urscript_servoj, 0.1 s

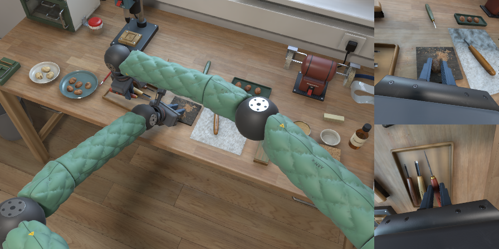R joints 84 -4 -93 32 -99 82 -8, 1056 83 52, 10 -10 -99, -71 69 -14, 16. L joints 81 28 -102 82 101 -19 159, 940 -67 25, 37 -73 -57, -89 -45 0, 23. Torso joints 586. Camera 167 241 1075, 54 -24 -81, -38 -92 2
servoj([1.4669, -0.0758, -1.6264, 0.5610, -1.7323, 1.4292, -0.1382]) # right
rq_move(217) # right
servoj([1.4174, 0.4818, -1.7790, 1.4381, 1.7634, -0.3260, 2.7836]) # left
rq_move(201) # left
set_torso([0.586])

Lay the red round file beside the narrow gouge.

servoj([1.4788, -0.0175, -1.6196, 0.6039, -1.7227, 1.4151, -0.3195]) # right
rq_move(255) # right
servoj([1.4171, 0.4802, -1.7796, 1.4364, 1.7634, -0.3269, 2.7835]) # left
rq_move(206) # left
